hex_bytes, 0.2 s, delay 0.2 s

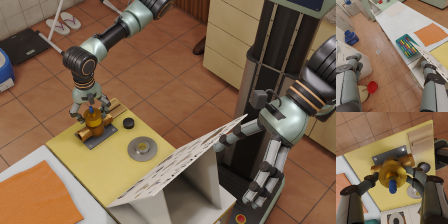R -232 943 775, 1 100 0, 88 -1 48, 52, tips 0 -35 145, 12 34 146, -12 34 147. L 124 552 338, -63 66 -41, -25 34 91, 126, tips 0 75 145, 12 -74 147, -12 -74 147. Base. Camera 1036, 1 77 64, 100 -1 0

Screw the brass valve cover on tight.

80E7FD80481080FD4CB938007BE83280082A818800836818800800800800800800000800800800800800800800800800800800800
